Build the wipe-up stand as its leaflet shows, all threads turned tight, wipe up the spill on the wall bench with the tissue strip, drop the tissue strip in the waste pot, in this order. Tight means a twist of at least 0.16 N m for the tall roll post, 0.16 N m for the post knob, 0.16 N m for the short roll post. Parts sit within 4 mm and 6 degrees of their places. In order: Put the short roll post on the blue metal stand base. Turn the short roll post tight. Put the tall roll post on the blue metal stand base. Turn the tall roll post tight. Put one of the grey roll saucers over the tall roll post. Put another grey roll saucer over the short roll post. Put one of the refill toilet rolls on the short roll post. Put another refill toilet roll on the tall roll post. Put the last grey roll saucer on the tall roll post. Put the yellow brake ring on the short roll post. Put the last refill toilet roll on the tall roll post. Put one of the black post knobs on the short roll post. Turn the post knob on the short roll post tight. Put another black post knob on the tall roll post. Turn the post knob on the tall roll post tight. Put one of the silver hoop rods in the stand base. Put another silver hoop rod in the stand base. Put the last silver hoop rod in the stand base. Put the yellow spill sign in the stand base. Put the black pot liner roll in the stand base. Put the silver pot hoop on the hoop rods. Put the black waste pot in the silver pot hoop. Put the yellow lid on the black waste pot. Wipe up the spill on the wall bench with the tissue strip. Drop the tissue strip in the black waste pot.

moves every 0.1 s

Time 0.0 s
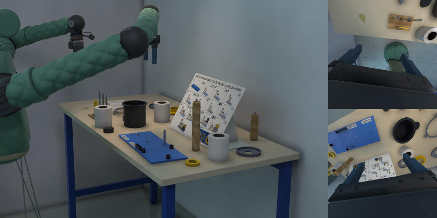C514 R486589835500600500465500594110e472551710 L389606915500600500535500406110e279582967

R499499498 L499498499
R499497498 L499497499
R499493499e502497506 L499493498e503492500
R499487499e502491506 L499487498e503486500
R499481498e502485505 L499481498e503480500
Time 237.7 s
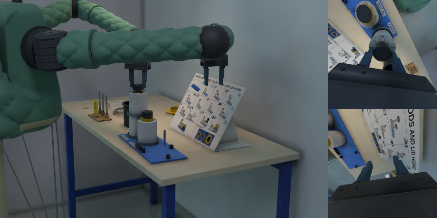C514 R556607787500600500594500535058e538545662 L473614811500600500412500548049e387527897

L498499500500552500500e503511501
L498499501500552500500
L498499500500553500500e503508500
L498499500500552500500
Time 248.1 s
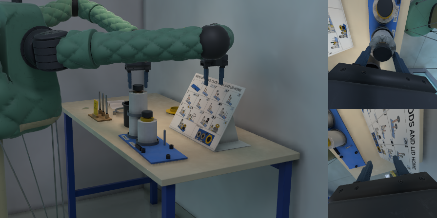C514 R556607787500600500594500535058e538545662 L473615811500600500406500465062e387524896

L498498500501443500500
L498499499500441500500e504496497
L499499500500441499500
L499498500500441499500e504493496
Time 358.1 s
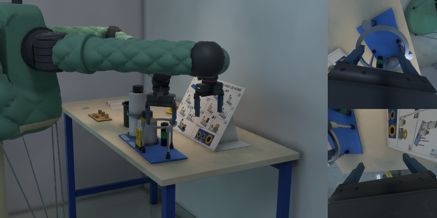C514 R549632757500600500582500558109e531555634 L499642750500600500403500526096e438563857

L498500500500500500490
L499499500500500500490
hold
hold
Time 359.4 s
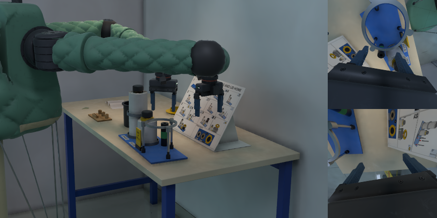C514 R549631757500600500582500558109e531554634 L502629765500600500403500525076e430555867

L509501557500499500500e476504526
L508501556500499500500e477503524
L507501556500498500496e477504522
L503501556e476504522
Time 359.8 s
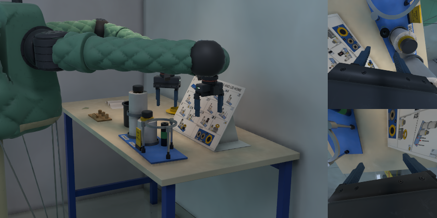C514 R549632757500600500582500558109e531554633 L506630789499600499403500523066e419555879

L499502558e473504523
L493502556500499499500e472504523
L488502557e469504523
L482502554501499500500e467504523
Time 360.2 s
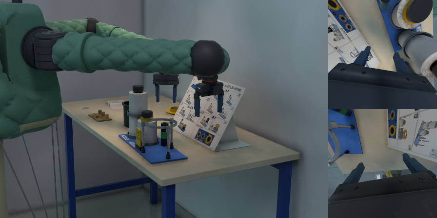C514 R549632757500600500582500558109e531554633 L504631812500600499402500522066e405555889

L476502553501499500500e464504523
L471502550500499500500e463504522
L468502547500499500500e460504521
L465502545500499500500e459503520
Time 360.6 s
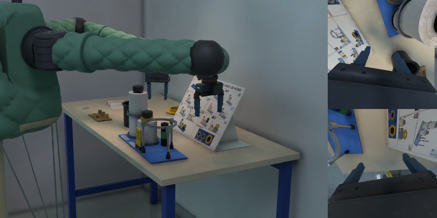C514 R549632757500600500582500558109e531554633 L493633833500600500402500520066e387555900

L462502544e457503519
L461502543500499500500e456503517
L460503542500498500500e456504515
L463505538e460504512
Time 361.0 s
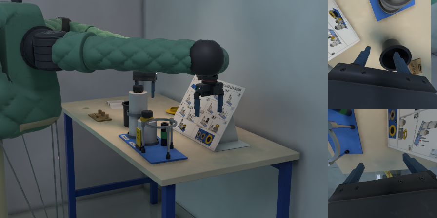C514 R549632757500600500582500558109e531554633 L478634851500600500402500518066e366555908

L468507532
L476510524
L483512517500499501500
L490512510
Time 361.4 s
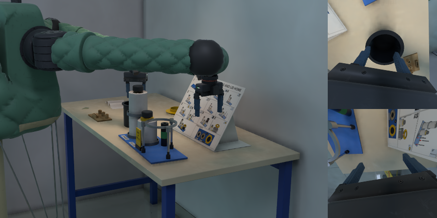C514 R549632757500600500582500558109e531554633 L468639862500600499402500518066e354557911

L494509506
hold
hold
hold
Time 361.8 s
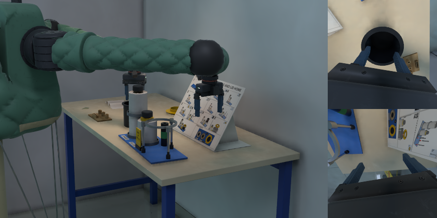C514 R549632757500600500582500558109e531554633 L466641863500600499401500517066e352558911

hold
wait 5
L498513500
L498526501
L498527501e508514498
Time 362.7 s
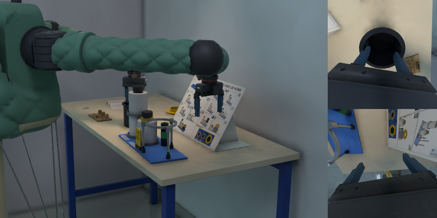C514 R549632757500600500582500558109e531554633 L466647863499600499401499517066e353561911

L499516501501500499522
hold
L498501499
hold
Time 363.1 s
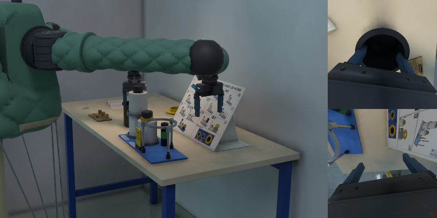C514 R549632757500600500582500558109e531554633 L466651863500600500401500517085e353563911

hold
hold
L499488500
L499475500
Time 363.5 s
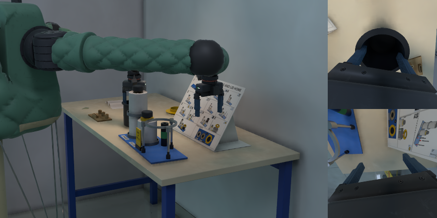C514 R549632757500600500582500558109e531554633 L466649863500600500401500517085e353562911

L500460500
L501453498e503481500
L506448492e510478498
L513450484e522479495
